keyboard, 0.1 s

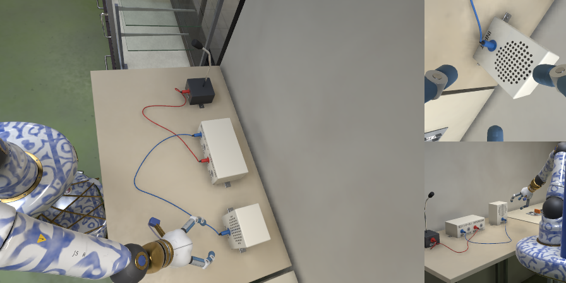R 144 712 44, 69 70 22, 67 -72 20, 81, tips 0 -49 147, 42 24 147, -42 24 147. Base. Camera 903, 22 87 44, 97 -25 0

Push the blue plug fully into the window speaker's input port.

esc
